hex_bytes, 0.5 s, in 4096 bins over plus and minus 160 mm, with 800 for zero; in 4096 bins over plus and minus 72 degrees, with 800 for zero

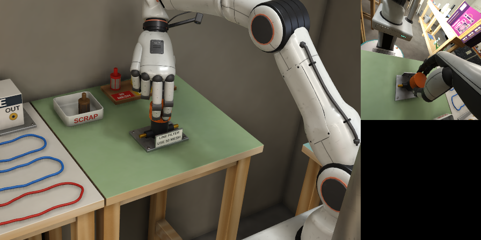R 10 778 1274, 0 100 0, 5 0 -100, 47, tips 21 32 176, 34 101 178, 8 100 178, -15 61 80, -31 59 72. Camera 873, 4 54 84, 100 -8 0

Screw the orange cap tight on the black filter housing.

8077FE80D7F780667E9B07D065086B8178E48357FF8EF843800800800800800800
